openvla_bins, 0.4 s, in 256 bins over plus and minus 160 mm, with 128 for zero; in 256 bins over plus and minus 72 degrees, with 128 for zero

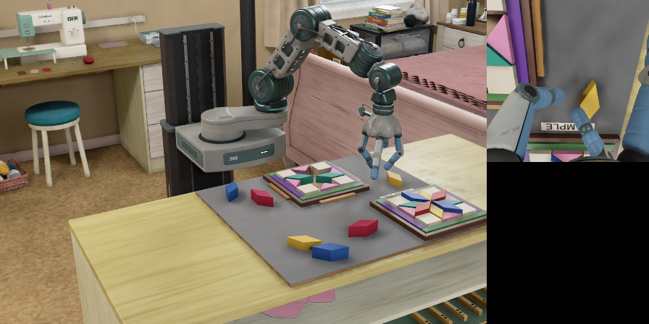R 399 5 1925, 2 92 39, 95 10 -29, 21, tips 0 -20 158, 124 0 138, 0 21 157, -124 0 138. Base. Camera 825, -3 -92 -38

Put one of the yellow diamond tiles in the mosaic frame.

156 129 127 127 110 120 34 128 128 128 128 128 128 128 128 128 128 128 128 128 128 128
